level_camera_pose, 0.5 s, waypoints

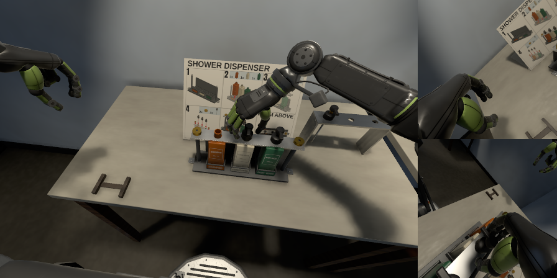R 111 390 351, 1 100 0, -98 1 -20, 49, tips 15 15 124, 21 79 126, 4 79 125, -13 79 121, -28 81 110. L -330 264 342, 0 100 0, -29 0 -96, 33, tips 15 -23 125, 23 -71 125, 7 -71 125, -10 -40 66, -21 -39 59. Base. Head 7 50. Camera 573, 0 77 64, 100 0 0
R528597338501600500402501480049t500500500i500500500m500500500r500500500l500500500 L417566335500600500471500404033t500500500i500500500m500500500r500500500l500500500 B500500500 E500500

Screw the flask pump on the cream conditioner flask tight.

R528598338501600500405501470049l501501499 L417566335501600500471500404033l500500499
